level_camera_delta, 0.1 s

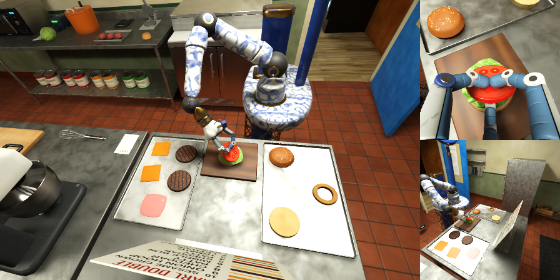R 16 678 523, 58 68 -44, -80 36 -48, 7, tips 0 -9 132, 8 3 132, -14 9 134. Base. Camera 755, -8 75 65, 99 10 0

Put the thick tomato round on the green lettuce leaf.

R497504502497500497493t500503498i496500498m506495496 B500500500
